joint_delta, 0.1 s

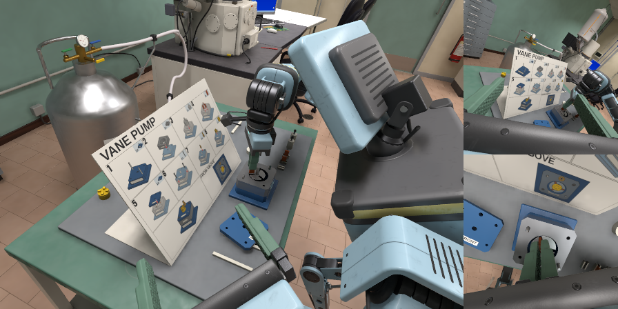R joints 143 13 -83 99 -70 97 59, 433 5 115, 0 0 -100, 49 -87 0, 4. L joints 46 70 53 115 -59 78 10, 389 417 331, 71 -68 -16, -62 -72 32, 110. Torso joints 281. Base. Camera 312 562 588, 25 -74 -62, -92 -38 9

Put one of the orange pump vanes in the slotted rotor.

R496501498503497497501496 B500500500
